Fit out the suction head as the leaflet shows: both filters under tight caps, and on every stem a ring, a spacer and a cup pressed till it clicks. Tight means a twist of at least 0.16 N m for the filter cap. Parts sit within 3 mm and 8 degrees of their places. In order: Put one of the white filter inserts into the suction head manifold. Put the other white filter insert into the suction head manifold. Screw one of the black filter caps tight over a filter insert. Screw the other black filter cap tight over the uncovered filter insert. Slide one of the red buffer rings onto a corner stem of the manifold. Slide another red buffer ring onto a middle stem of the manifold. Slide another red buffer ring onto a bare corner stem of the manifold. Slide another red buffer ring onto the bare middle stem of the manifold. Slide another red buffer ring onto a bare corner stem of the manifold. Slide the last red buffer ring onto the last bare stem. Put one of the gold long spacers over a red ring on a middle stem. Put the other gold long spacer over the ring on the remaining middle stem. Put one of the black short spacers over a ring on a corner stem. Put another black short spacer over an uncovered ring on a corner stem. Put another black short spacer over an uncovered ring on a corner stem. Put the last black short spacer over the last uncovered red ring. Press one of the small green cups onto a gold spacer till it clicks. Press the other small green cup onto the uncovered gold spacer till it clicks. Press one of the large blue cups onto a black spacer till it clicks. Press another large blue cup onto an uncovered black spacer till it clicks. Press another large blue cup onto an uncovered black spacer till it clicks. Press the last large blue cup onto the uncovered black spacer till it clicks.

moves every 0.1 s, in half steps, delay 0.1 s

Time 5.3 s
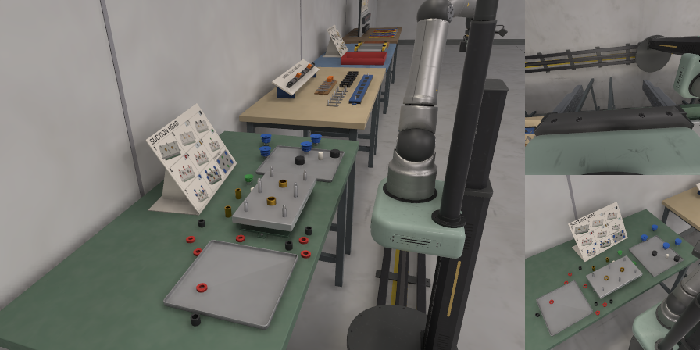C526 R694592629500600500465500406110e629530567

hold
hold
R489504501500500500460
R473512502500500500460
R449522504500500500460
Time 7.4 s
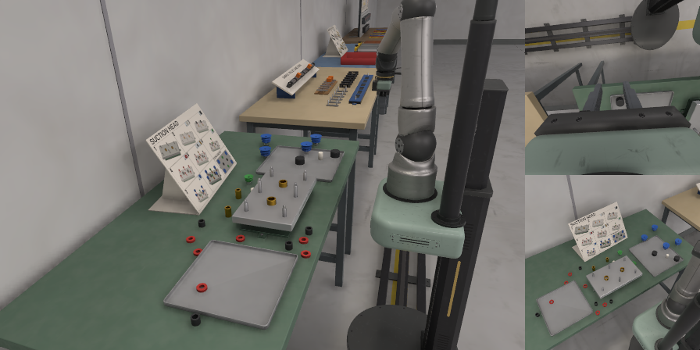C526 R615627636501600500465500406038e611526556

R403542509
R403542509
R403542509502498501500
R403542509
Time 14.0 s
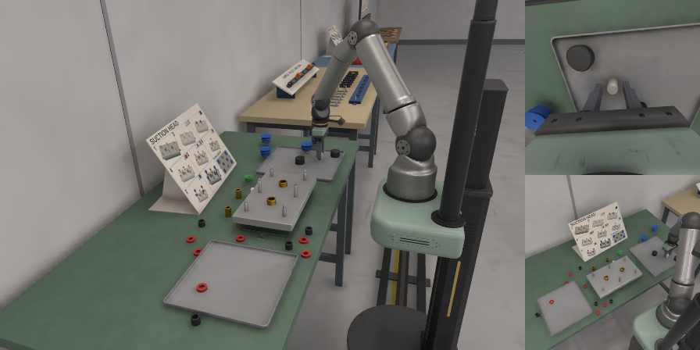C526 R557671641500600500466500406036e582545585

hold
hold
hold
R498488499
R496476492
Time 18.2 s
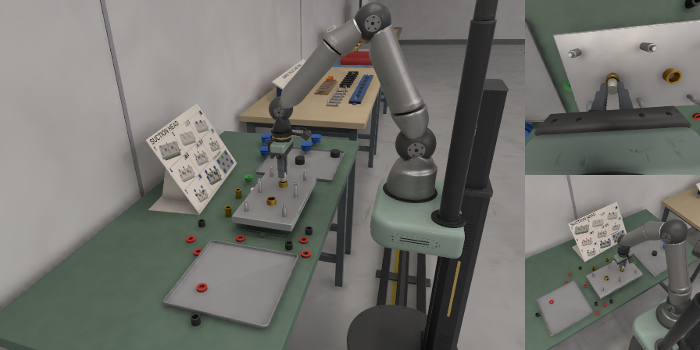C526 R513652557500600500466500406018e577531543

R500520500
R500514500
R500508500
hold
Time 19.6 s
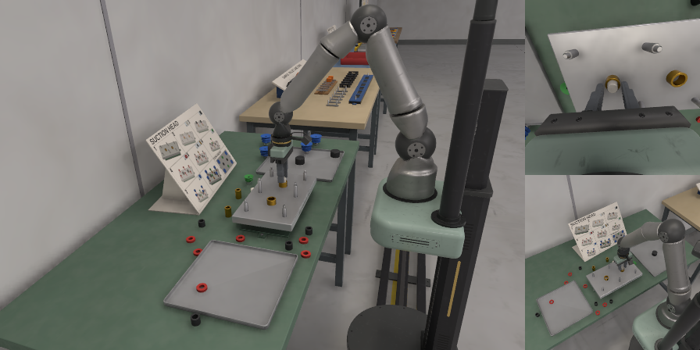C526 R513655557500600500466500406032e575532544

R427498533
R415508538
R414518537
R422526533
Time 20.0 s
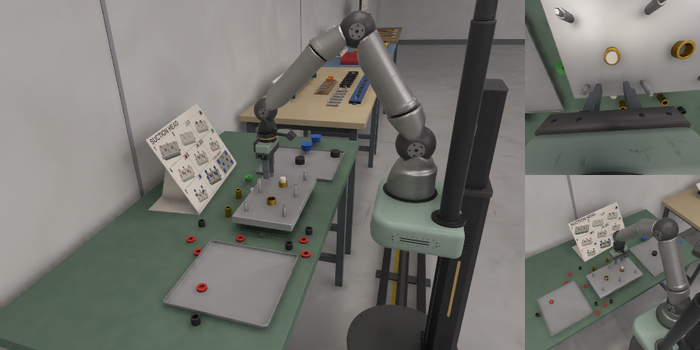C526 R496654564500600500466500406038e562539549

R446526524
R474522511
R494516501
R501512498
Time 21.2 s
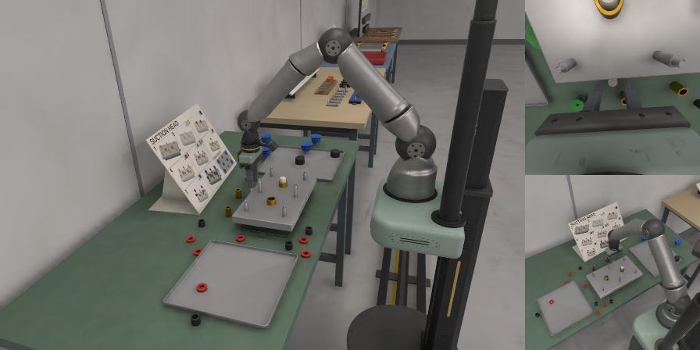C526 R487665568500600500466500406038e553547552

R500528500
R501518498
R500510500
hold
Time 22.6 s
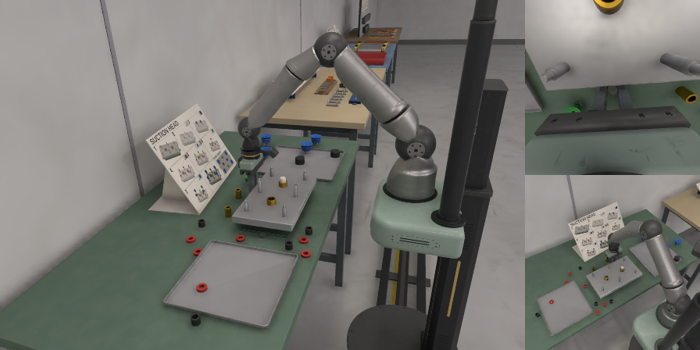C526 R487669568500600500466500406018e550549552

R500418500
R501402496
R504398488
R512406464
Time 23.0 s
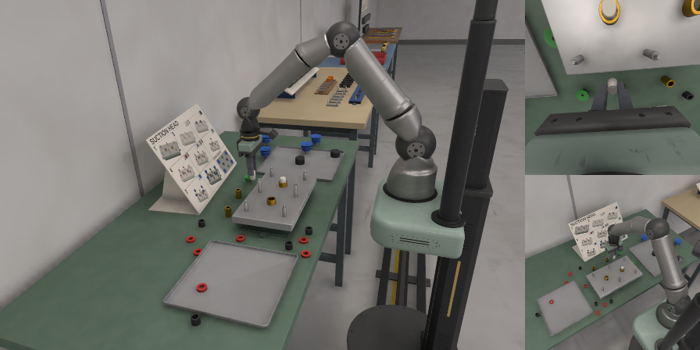C526 R487648567500600500466500406018e561540549

R523426440
R530460417
R536490404
R538508398
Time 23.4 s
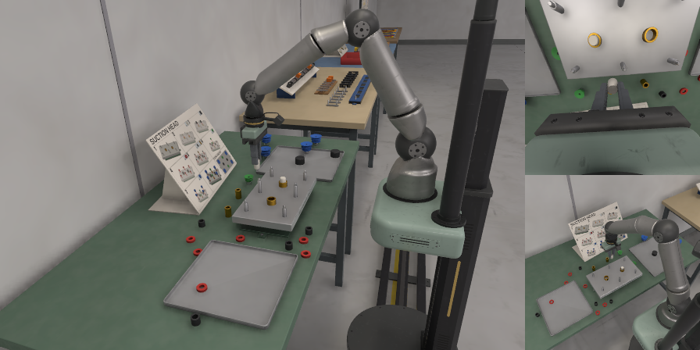C526 R492638553500600500466500406018e569534543

R539518399
R535524408
R530528422
R516528452
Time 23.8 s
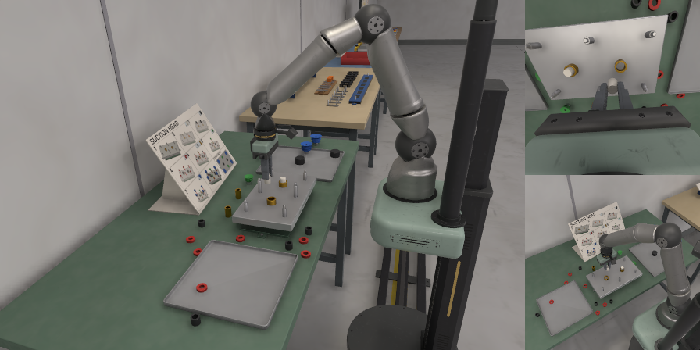C526 R501643530500600500466500406018e575531535

R506524482
R501516498
R500508500
hold
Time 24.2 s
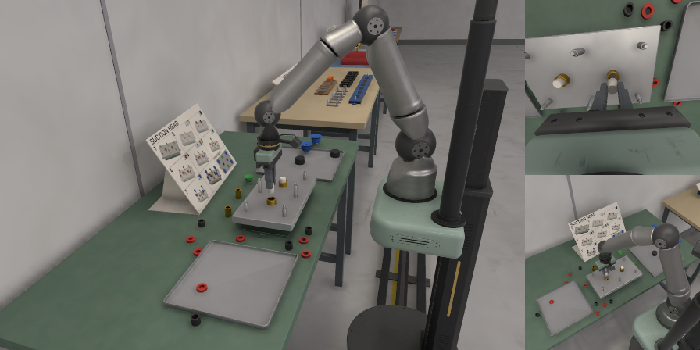C526 R502646528500600500466500406018e573532534

hold
R500500500
hold
R500502500
R500508500
R500518500
R500524500
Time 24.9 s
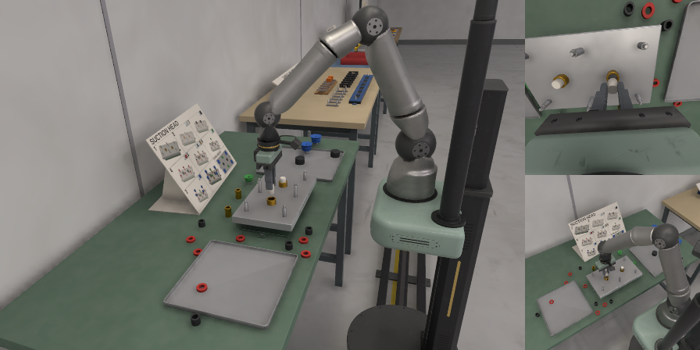C526 R502647528500600500466500406018e572532534

R500526500
R500526500
R500524500
R500520500
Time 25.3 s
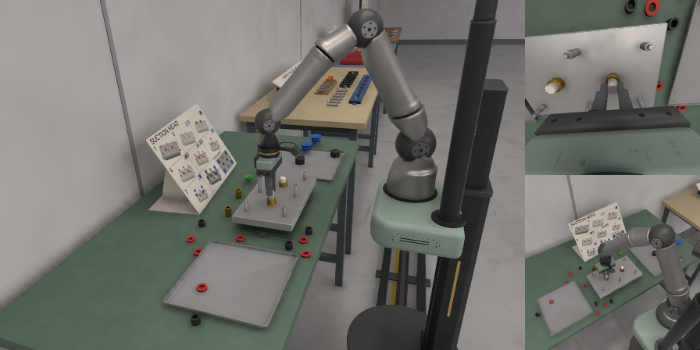C526 R502653528500600500466500406018e569534534

R500514500
R500506500
hold
R500500500
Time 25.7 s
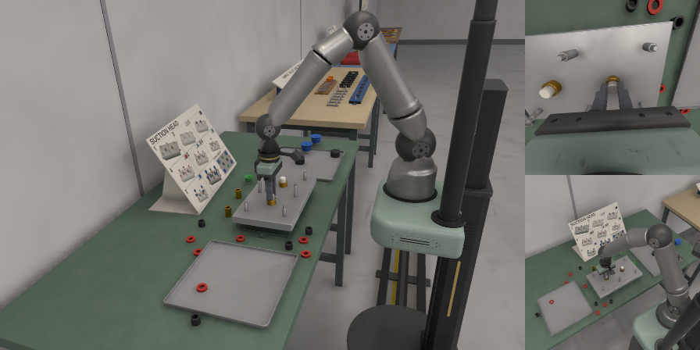C526 R502656528500600500466500406018e567535534

hold
R500500500500500500514
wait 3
R500498500
R500486500
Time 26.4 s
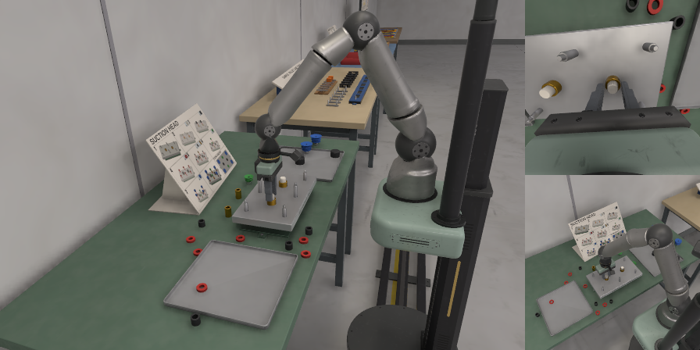C526 R502656528500600500466500406032e567535534

R500472503500500500525
R507452518
R512440540
R522452570
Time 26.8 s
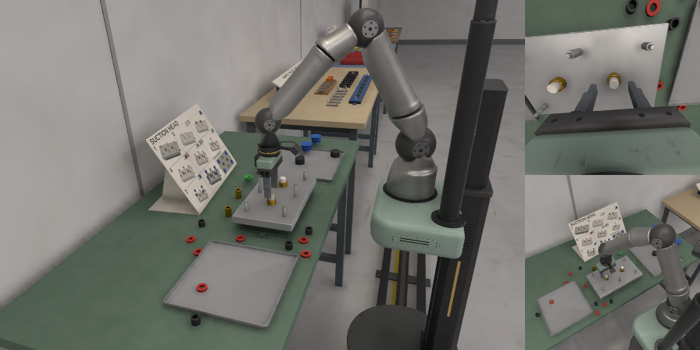C526 R502650529500600500466500406057e571533535

R528476592
R531498601
R534512604
R534518604
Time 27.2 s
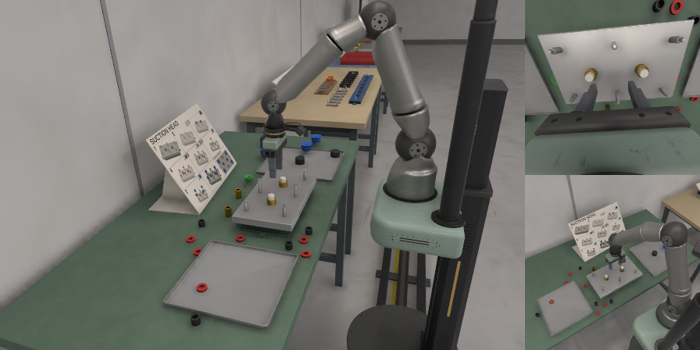C526 R508644548500600500466500406057e579529539

R532518603
R532518603
R532518603
R532518603
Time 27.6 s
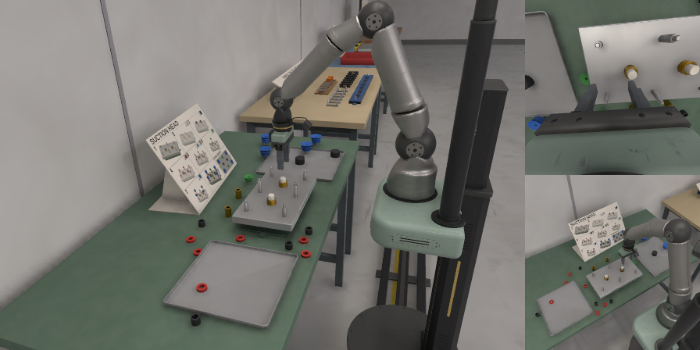C526 R515647571500600500466500406057e580530546

R532518603
R532518603
R532518603
R532518603
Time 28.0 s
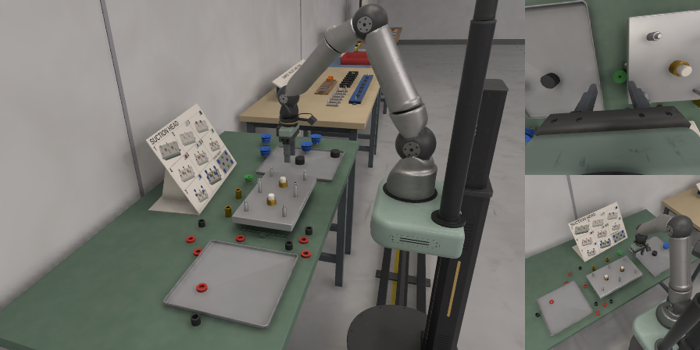C526 R522652594500600500466500406057e578533555

R532518603
R532518603
R532520600
R530524593e501530561
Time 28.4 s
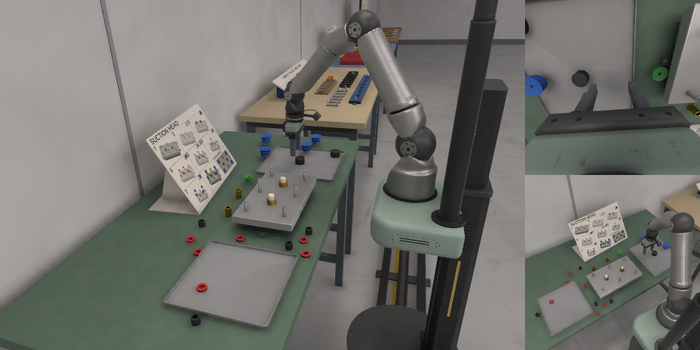C526 R529655616500600500466500406057e576537567

R525526579
R515526549
R505524516
R500516503
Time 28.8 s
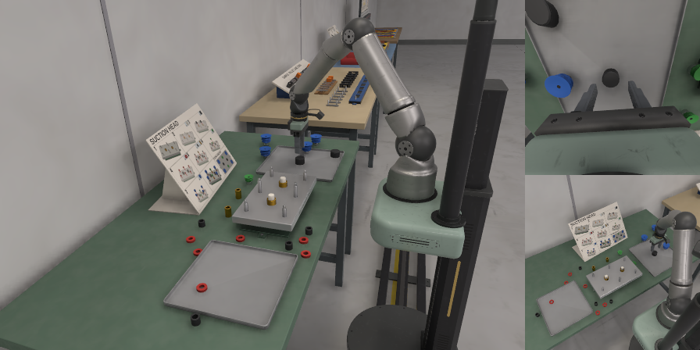C526 R534662633500600500466500406057e576544579

R500508500
hold
hold
hold
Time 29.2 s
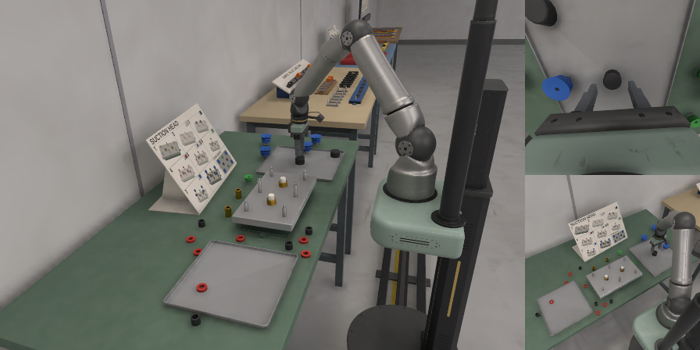C526 R534663633500600500466500406057e575544579

R500508500
R500518500
R500528500
R500534500
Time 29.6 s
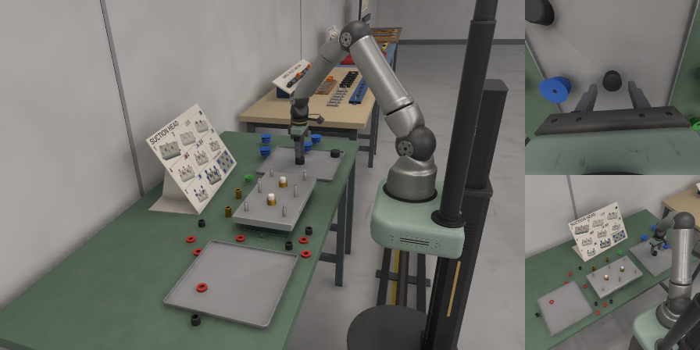C526 R534666633500600500466500406057e575545580

R500532500
R500528500
R500520500
R500512500
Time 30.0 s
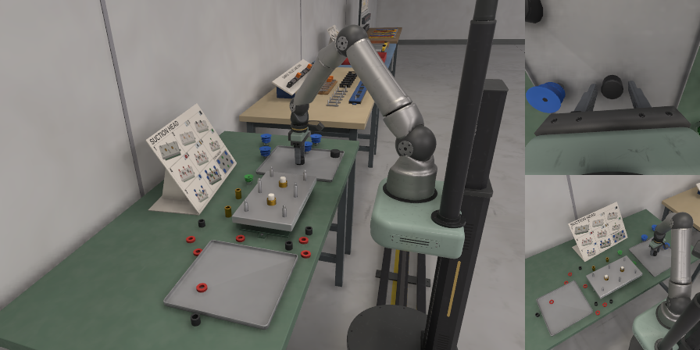C526 R534673633500600500466500406057e572549583

R500504500
hold
R500500500500500500460
R500500500500500500460
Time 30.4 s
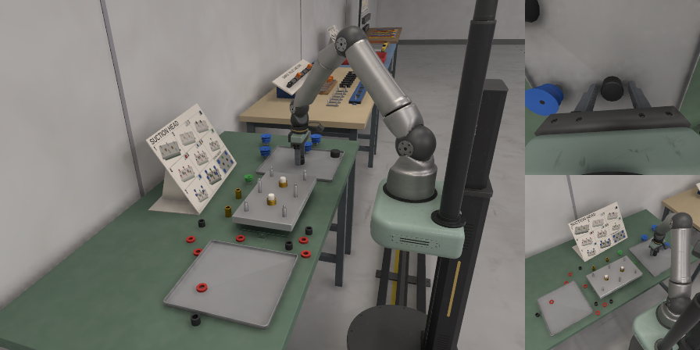C526 R534674633500600500466500406054e572549584

R500500500500500500461
hold
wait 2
R500488500
R499478494500498500500
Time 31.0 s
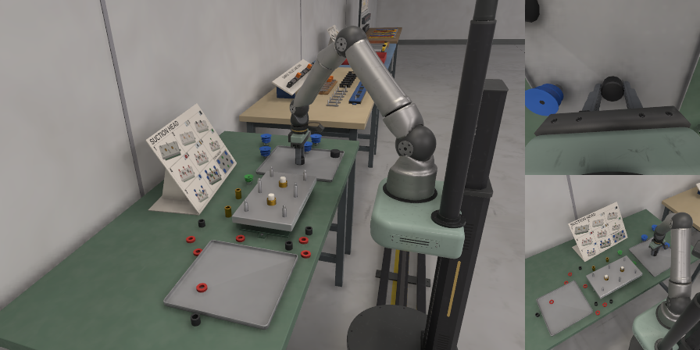C526 R534674633500600500466500406039e572549584

R493470472500488500500
R484466448500476500500
R476464426500472500500
R473464414498474499500
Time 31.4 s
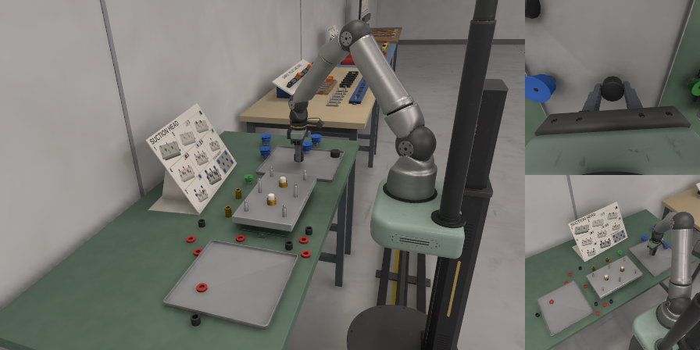C526 R532667625500600500478500403039e574544579

R473466407498474499500
R473468407500470500500
R473468407500468500500
R473468407498466499500
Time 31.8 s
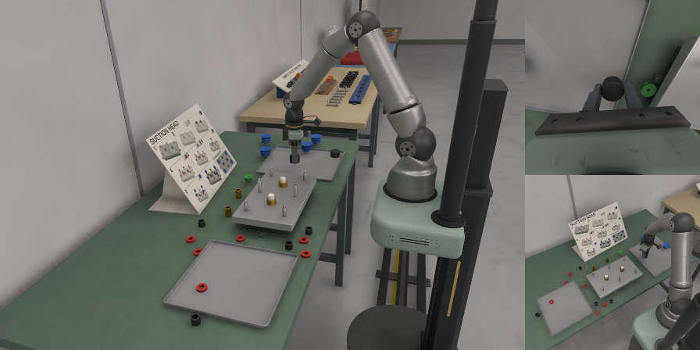C526 R526658602500600500502500400039e577536564

R473468407498466499500
R473470407499466502500
R472470408499468502500
R472468408500470500500
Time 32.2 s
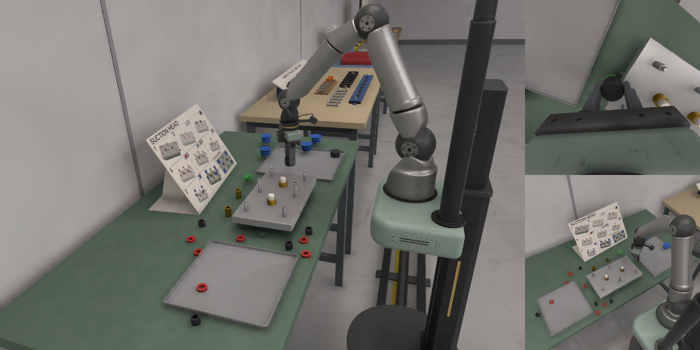C526 R520651582500600500528500404039e581531555

R472470405498472499500
R473474407498474499500
R476482419500474500500
R480490437500474500500
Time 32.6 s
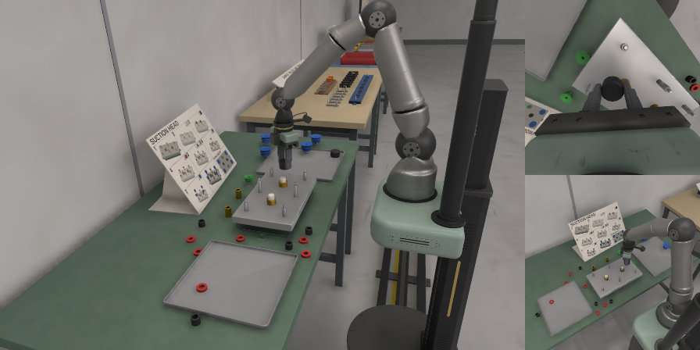C526 R515646564500600500545500411039e582530549

R490506464500484500500
R497516488
R501514498
R499508502499500502500
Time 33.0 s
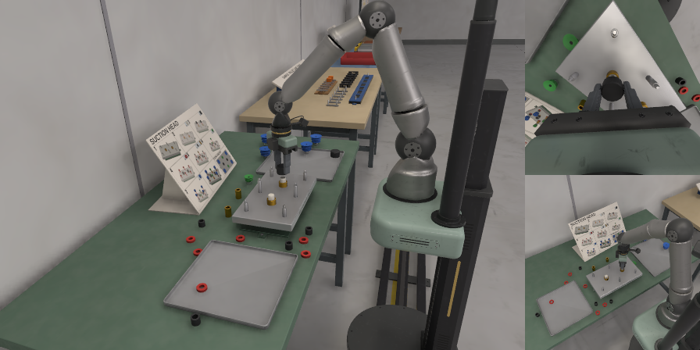C526 R513648557500600500553500415039e581530547

hold
hold
hold
R502506501
R503514500
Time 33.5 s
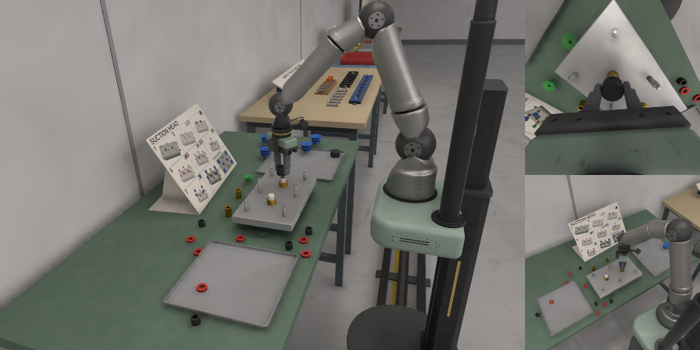C526 R513648557500600500554500416039e581530547

R500524500
R498528499
R500524500
R500518500
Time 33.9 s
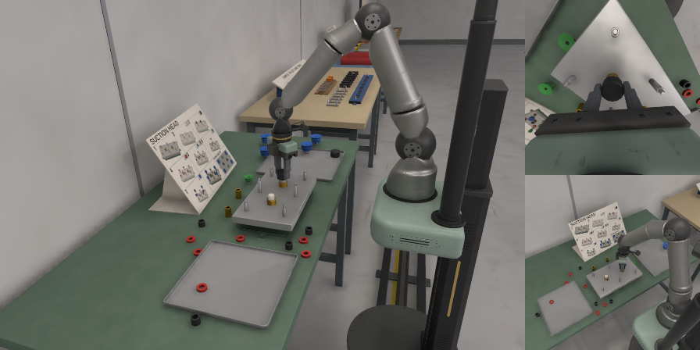C526 R513653557500600500554500416039e578531548

R500514500
R500510500
R500504500
hold
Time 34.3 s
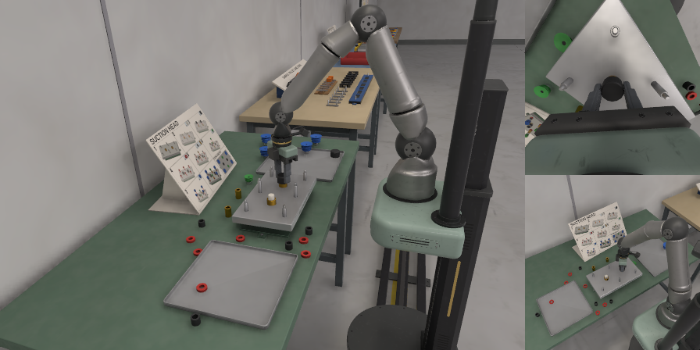C526 R513656557500600500553500416039e576532549

hold
R500504500500530500500
R500504500500564500500
R500504500500584500500
R500504500500594500500
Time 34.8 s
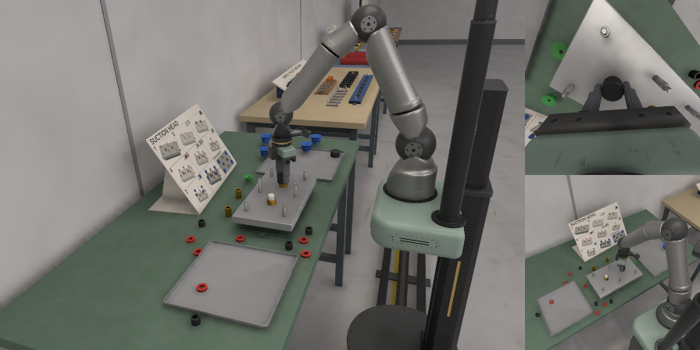C526 R513656557500600500525500403039e575532547

R500504500500598500500
R500504500500600500500
R500504500500602500500
R500504500500600500500
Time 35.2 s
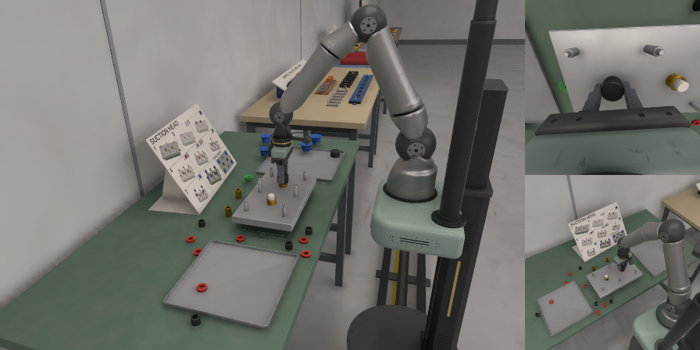C526 R513656557500600500462500408039e574532544

R500504500500600500500
R499504502500600500500
R499504502500600500500
R499504502500600500500
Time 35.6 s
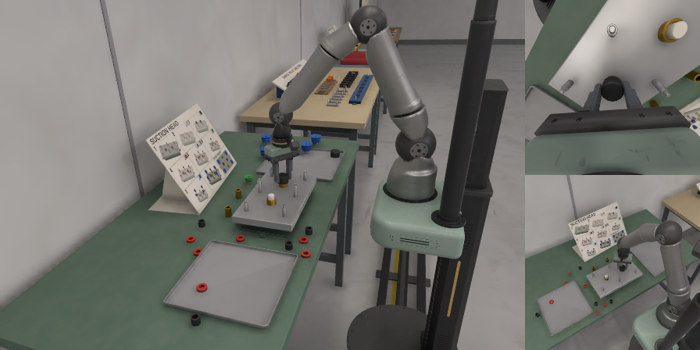C526 R513656557500600500409500459039e573532540

R499504502500600500500
R499504502500600500500
R499504502500600500500
R499506502500602500500
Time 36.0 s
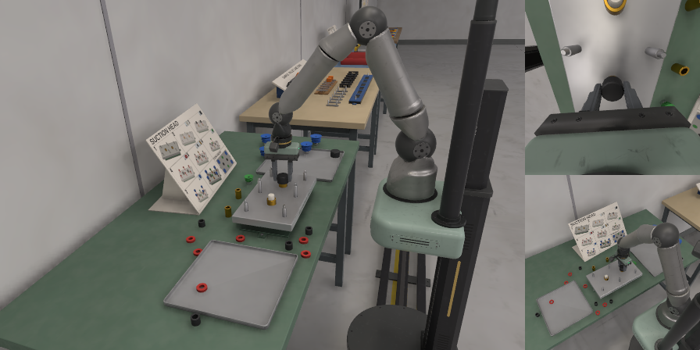C526 R513656557500600500405500533039e572532535

R499506502500602500500
R499506502500600500500
R499506502500600500500
R499506502500596500500
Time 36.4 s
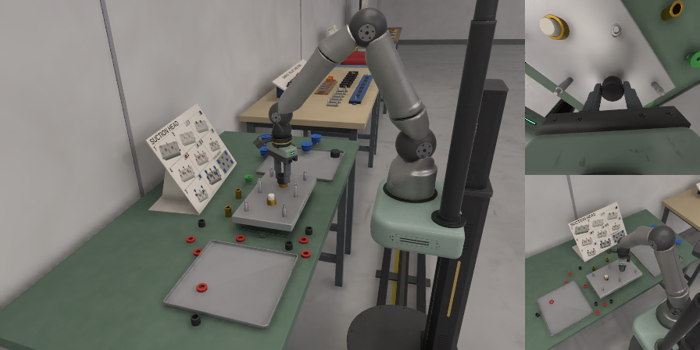C526 R513656557500600500462500593039e570533529

R499506502500574500500
R500506500500546500514
R500504500500522500511
R500504500500508500500
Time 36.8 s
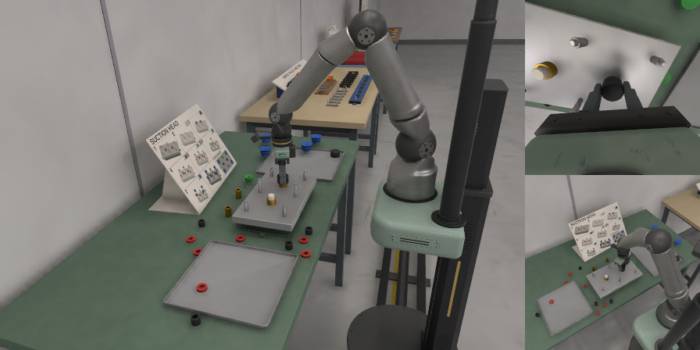C526 R513656557500600500508500600052e569534526

R500502500
R500500500500496500500
R500500500500468500500
R500500500500438500500
